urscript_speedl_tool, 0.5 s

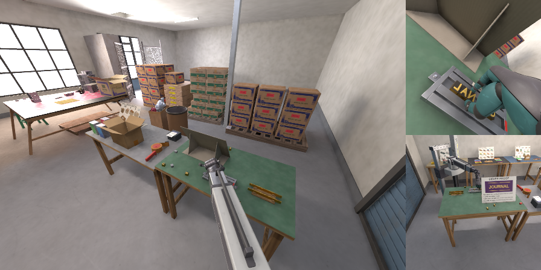R 95 750 699, 0 100 1, 49 -1 87, 4, tips 16 30 122, 15 65 123, 7 33 70, -8 29 64, -17 31 56. Base. Camera 786, 0 51 86, 100 0 0

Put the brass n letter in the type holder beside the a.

speedl(in_tool([0.000, 0.000, 0.000, 0.00, 0.00, 0.00]), a=5)
rq_move(234)
set_thumb([-0.003, -0.034, 0.010])
set_index([-0.004, 0.035, 0.008])
set_middle([0.000, 0.000, 0.000])
set_ring([0.000, -0.001, 0.002])
set_little([0.000, 0.000, 0.000])
set_base([0.000, 0.000, 0.000])
